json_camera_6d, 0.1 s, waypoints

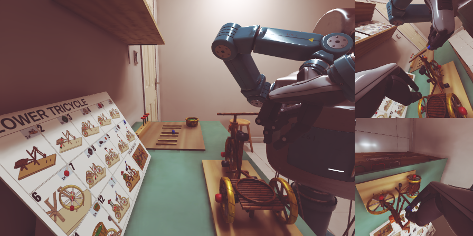R 255 -14 459, -80 41 44, -3 70 -71, 3, tips 16 33 124, 16 57 126, 7 45 62. L 187 43 322, -18 89 41, 50 44 -75, 0, tips 15 -37 124, 16 -57 126, 6 -44 74. Base. Camera 1121, -1 -97 -25
{"right": {"position": [0.255, -0.014, 0.459], "rotation": [0.602, 0.581, 0.548, -0.029, 0.701, -0.712], "gripper": 0.003, "thumb": [0.016, 0.033, 0.124], "index": [0.016, 0.057, 0.126], "middle": [0.007, 0.045, 0.062]}, "left": {"position": [0.187, 0.043, 0.322], "rotation": [0.850, -0.073, 0.522, 0.496, 0.444, -0.746], "gripper": 0.000, "thumb": [0.015, -0.037, 0.124], "index": [0.016, -0.057, 0.126], "middle": [0.006, -0.044, 0.074]}, "base": [0.000, 0.000, 0.000]}

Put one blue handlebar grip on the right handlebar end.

{"right": {"position": [0.250, -0.015, 0.458], "rotation": [0.569, 0.598, 0.565, -0.026, 0.700, -0.714], "gripper": 0.000, "thumb": [0.018, 0.045, 0.120], "index": [0.018, 0.046, 0.121], "middle": [0.007, 0.045, 0.062]}, "left": {"position": [0.186, 0.043, 0.322], "rotation": [0.852, -0.068, 0.519, 0.491, 0.448, -0.747], "gripper": 0.000, "thumb": [0.015, -0.037, 0.124], "index": [0.015, -0.056, 0.125], "middle": [0.006, -0.044, 0.075]}, "base": [0.000, 0.000, 0.000]}
